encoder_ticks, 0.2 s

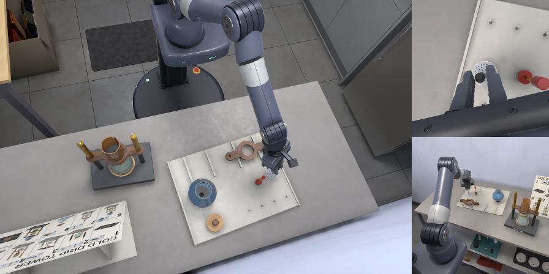R joints -13 62 62 16 33 147, 695 184 82, 35 24 -91, 56 -83 0, 20. Torso joints 545. Base. Camera 878 -243 1103, -33 19 -92, 28 95 9
1898,2754,2751,2231,2429,3722,20,545,0,0,2048

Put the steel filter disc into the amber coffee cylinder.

1898,2754,2751,2231,2429,3723,0,545,0,0,2048
